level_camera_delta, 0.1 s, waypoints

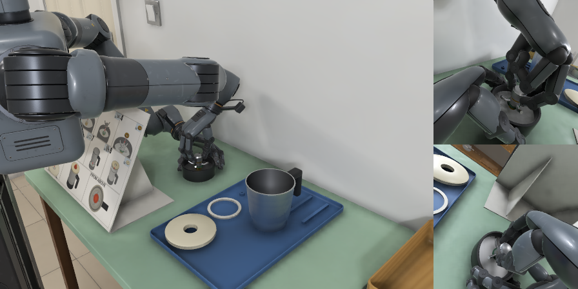R -74 556 1020, 0 100 0, -89 0 -46, 18, tips 17 30 123, 25 64 124, 6 65 125, -14 43 56. L -73 596 1035, 2 56 -83, -100 9 3, 96, tips 17 12 122, 28 -100 125, 6 -107 124, -13 -40 67. Base. Camera 618, -2 45 89, 100 4 0

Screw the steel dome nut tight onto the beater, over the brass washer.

R501501500500500500486t501516495i499491497m500491497r500500500 L500502494501499501488t500496501i499510502m500500500r500500500 B500500500
